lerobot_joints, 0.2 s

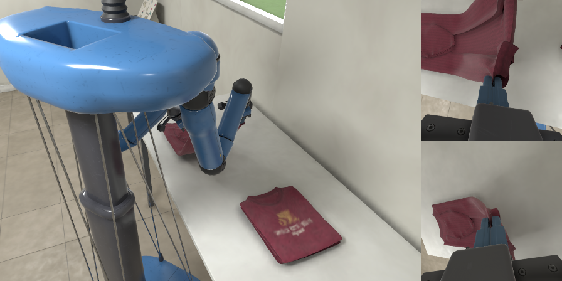R joints -3 14 119 9 -109 46, 547 -156 277, 39 17 -90, -54 -76 -38, 5. L joints -51 -4 140 -20 -108 3, 358 -15 277, 52 -13 -85, -55 -81 -21, 3. Torso joints 767. Base. Camera -647 -686 1050, 72 41 -56, 50 -86 2
{"right_j1.pos": -3.3, "right_j2.pos": 13.9, "right_j3.pos": 119.3, "right_j4.pos": 8.8, "right_j5.pos": -108.9, "right_j6.pos": 45.9, "right_grip.pos": 5, "left_j1.pos": -51.3, "left_j2.pos": -4.3, "left_j3.pos": 139.6, "left_j4.pos": -19.9, "left_j5.pos": -107.7, "left_j6.pos": 3.2, "left_grip.pos": 3, "t1.pos": 767.4, "forward.pos": 0.0, "left.pos": 0.0, "turn_left.pos": 0.0}

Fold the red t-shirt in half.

{"right_j1.pos": -3.3, "right_j2.pos": 14.2, "right_j3.pos": 119.6, "right_j4.pos": 8.9, "right_j5.pos": -109.4, "right_j6.pos": 46.0, "right_grip.pos": 0, "left_j1.pos": -51.3, "left_j2.pos": -3.8, "left_j3.pos": 139.9, "left_j4.pos": -20.0, "left_j5.pos": -108.5, "left_j6.pos": 2.9, "left_grip.pos": 6, "t1.pos": 759.8, "forward.pos": 0.0, "left.pos": -0.1, "turn_left.pos": 0.0}
